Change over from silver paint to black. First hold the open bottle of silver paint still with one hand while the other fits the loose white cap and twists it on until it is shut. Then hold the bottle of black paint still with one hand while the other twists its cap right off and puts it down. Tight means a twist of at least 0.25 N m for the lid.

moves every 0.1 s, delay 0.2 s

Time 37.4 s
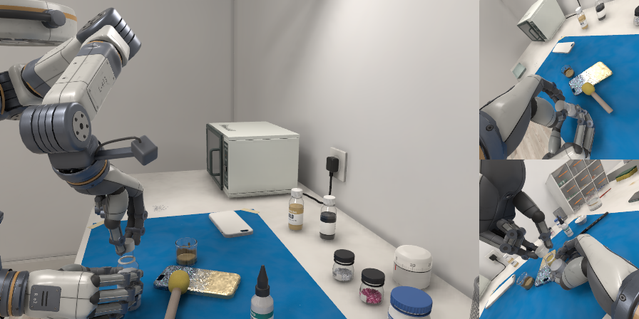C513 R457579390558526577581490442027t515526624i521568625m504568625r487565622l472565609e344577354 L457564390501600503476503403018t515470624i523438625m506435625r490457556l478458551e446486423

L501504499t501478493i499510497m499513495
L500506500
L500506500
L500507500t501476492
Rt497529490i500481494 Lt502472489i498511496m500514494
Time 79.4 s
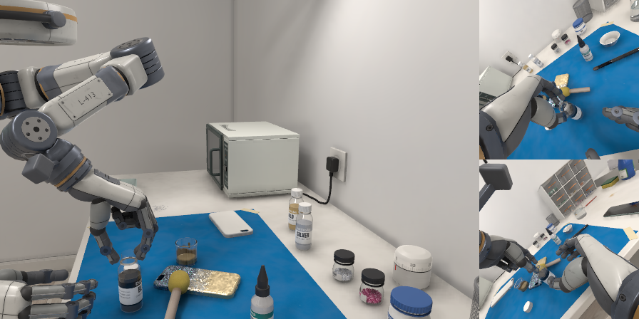C513 R445570370557526578581496442050t515514624i521579626m504580625r487580621l472581610e331570337 L457569389507600503406507467020t515472624i524437625m506438625r490460566l478461559e454496438

Lt499500500i500505500m500501500
L500499500i500505500
L500495500t500494498i500501499m500503498
L500489500t501486496i499503498m500506497r500500498l501499498
L501476501500501500500t502483495i499503498m500507497r500500497
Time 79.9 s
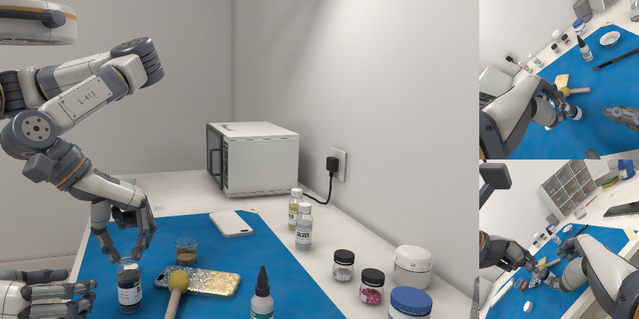C513 R445570370557526578581496442050t515514624i521579626m504580625r487580621l472581610e331570337 L457568389507600503406507467016t515472625i524442626m506440626r490460566l478461559e454496438

L502465502500503500500t502485496i499505498l501500497e495479513
L507459505500504500500t502485496i499507498m500508497r500500497l500500498e494477520
L513461510500503500500t502483495i498508497m499509496r500500497l500500498e495482527
L523471518500503500500t502482494i498509497m499510496l500500498e496490535
L533483525500503500500r500500497l501499498e497499541
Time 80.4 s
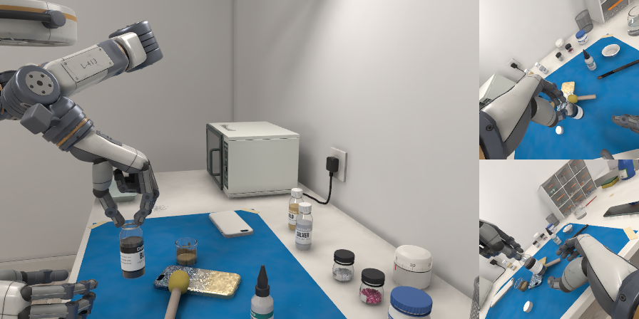C513 R445570370557526578581496442050t515514624i521579626m504580625r487580621l472581610e331570337 L460552391507600502405507471013t516468624i524441625m506440625r490460562l479460556e452488444

L539491529500503500500t501482494l500499498e497506543
L541493531500503500500r500499497l500499498e495508542
L542493532500503500500e493509539
L542493532500503500500l500499498e492510534
L542494532500503499500r499499498e491509529
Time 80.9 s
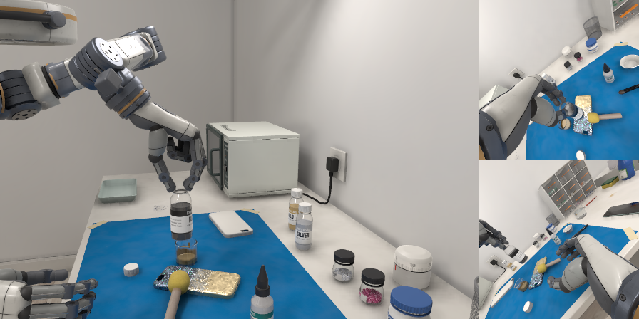C513 R445570370557526578581496442050t515514624i521579626m504580625r487580621l472581610e331570337 L481544407506600501403506477012t516468624i524441625m506441625r491459558l479459553e449488469

L542494532500504499500
L542493532500504500500
L542493532500503500500r500498499
L541493531500503499500
L541494531500503499500
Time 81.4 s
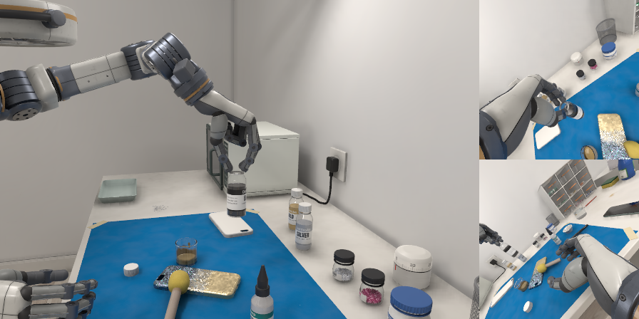C513 R445570370557526578581496442050t515514624i521579626m504580625r487580621l472581610e331570337 L505540424506600501402506483012t516468624i524441625m506441625r490458556l478458551e446494481

L542495532500503499500e500501501
L542497531500504499500
L542498531500504499500
L542501531501503499500
L540501528501503499500
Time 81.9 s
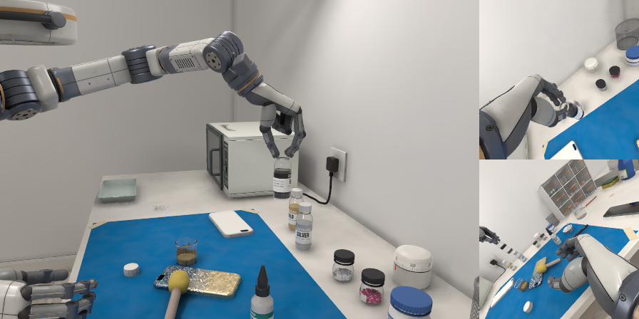C513 R445570370557526578581496442050t515514624i521579626m504580625r487580621l472581610e331570337 L526538439506600500401506488012t516468624i524441625m506441625r490457556l478458551e446495482

L537502526500503499500
L530511521500503499500
L522522515500503499500
L513533507500504500500
L506540501500504500500
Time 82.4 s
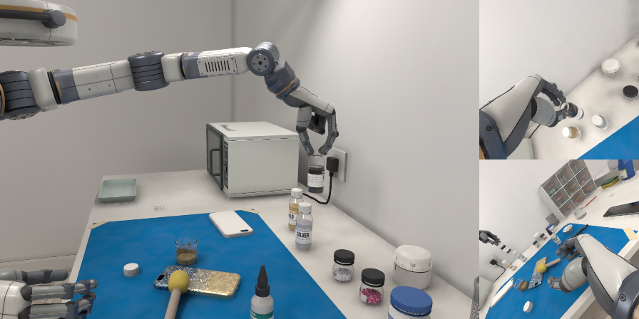C513 R445570370557526578581496442050t515514624i521579626m504580625r487580621l472581610e331570337 L546543454507600501400507494012t516468624i524441625m506441625r490457556l478458551e452501470

L502543499500503499500
L501542500500503499500t499484495i499508497
Re499500500 L501534500500503500500t499488497i499506498m500507497e501513497
L500525499500503500500
L500515499t500485495m500508496
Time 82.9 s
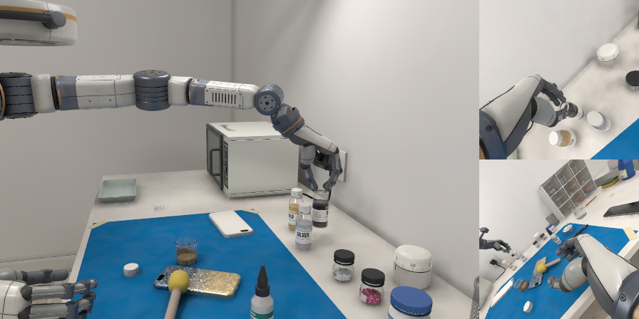C513 R445570370557526578581496442050t515514624i521579626m504580625r487580621l472581610e331570337 L547563455507600500400507500012t515468624i524442625m506441625r490457556l478458551e453509469

L500509501
Lt501485495
L500502500
Lt501484496i498507498
Lt501483494m500510496
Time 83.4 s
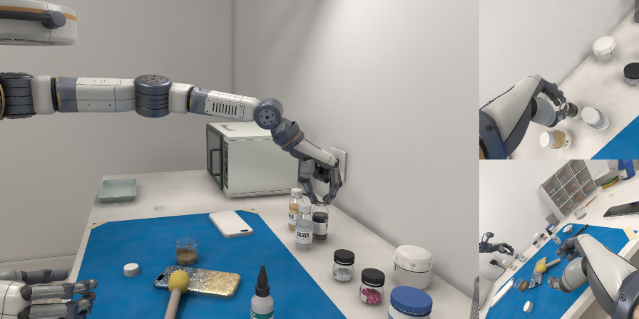C513 R445570370557526578581496442050t515514624i521579626m504580625r487580621l472581610e331570337 L547569455507600500400507503013t515469624i524442625m506441625r490457556l478458551e454512468

Lt501484495m500509496
Lt500493498i500503499m500504499
Lt500501500i501500500m500499500
Lt500503500i500497500m500497500
Lt500505500i500495500m500495500
Lt500514500i500487500m500485500r500502504l500501502
Lt500518500i500481500m500480500l500502505
Lt500514500i500483500r500502507l500501504
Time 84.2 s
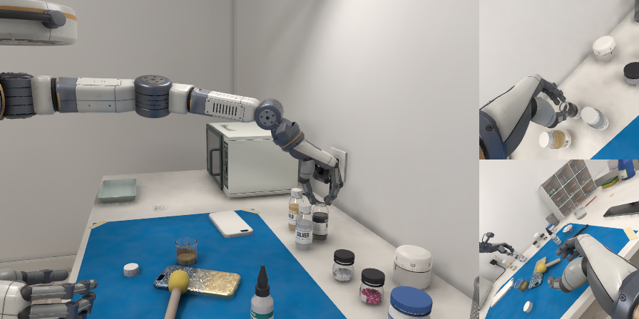C513 R445570370557526578581496442050t515514624i521579626m504580625r487580621l472581610e331570337 L547569455507600500400507503021t515473624i524437625m506437625r490457556l478458551e454513468

Lt500507500r500500504
Lr500500504l500500502
Lr500500502
Lr500500502
Lr500500502l501500502
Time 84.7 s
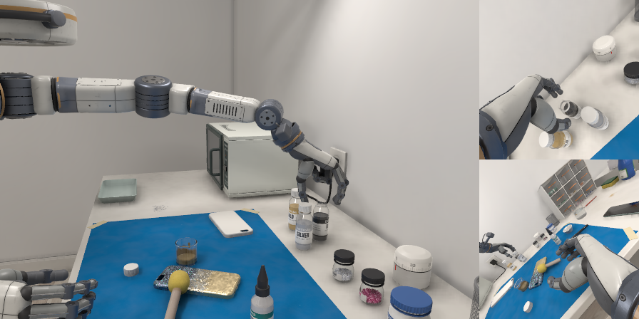C513 R445570370557526578581496442050t515514624i521579626m504580625r487580621l472581610e331570337 L547569455507600500400507503056t515489624i524419625m506418625r490459563l478460556e454513468

hold
L500499500r500501501
L500496500r500501501l500501501
L499491500
L497484500
L495477500
L486474499
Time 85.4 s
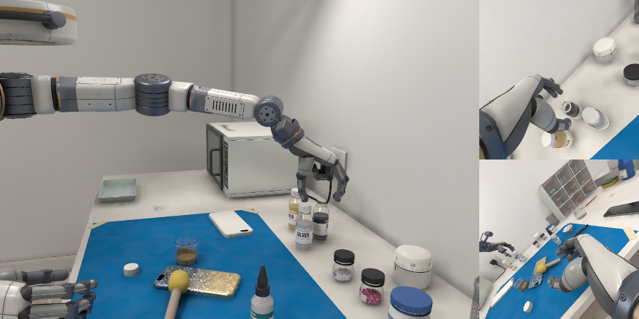C513 R445570370557526578581496442050t515514624i521579626m504580625r487580621l472581610e331570337 L547567455507600500400507503056t515489624i524418625m506418625r490460566l478461559e454512468

L474474499
L466476498
L463477497
L469482498
L478488499
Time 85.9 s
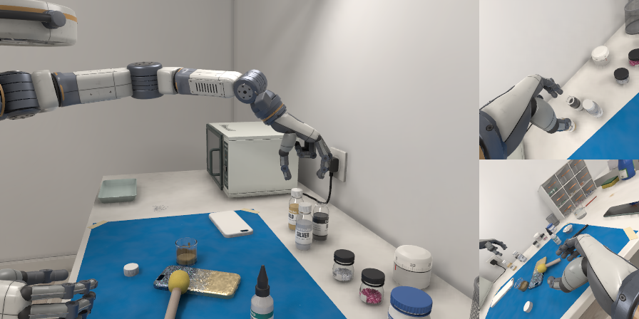C513 R445570370557526578581496442050t515514624i521579626m504580625r487580621l472581610e331570337 L535553454508600500400508502056t515489624i524418625m506418625r490460566l478461559e447504483

L488494499
hold
hold
hold
hold
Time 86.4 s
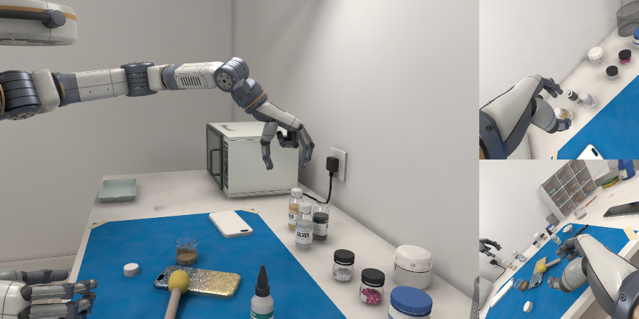C513 R445570370557526578581496442050t515514624i521579626m504580625r487580621l472581610e331570337 L527548454507600500400507502056t515489624i524418625m506418625r490460566l478461559e441504491

hold
hold
hold
hold
hold
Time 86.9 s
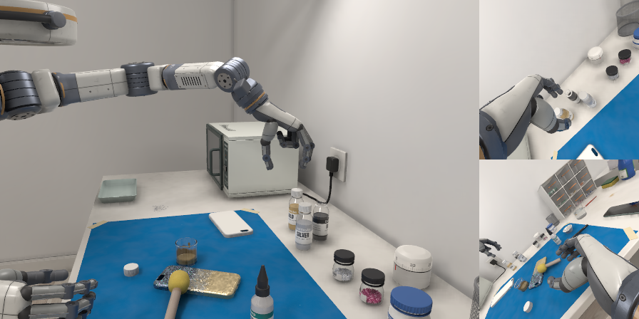C513 R445570370557526578581496442050t515514624i521579626m504580625r487580621l472581610e331570337 L527548454507600500400507502056t515489624i524418625m506418625r490460566l478461559e441504491

hold
hold
hold
hold
hold
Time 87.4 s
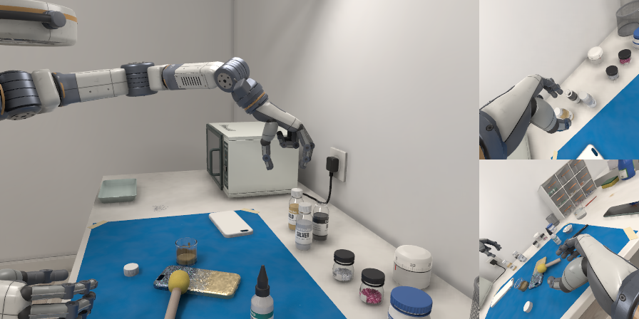C513 R445570370557526578581496442050t515514624i521579626m504580625r487580621l472581610e331570337 L527548454507600500400507502056t515489624i524418625m506418625r490460566l478461559e441504491

done
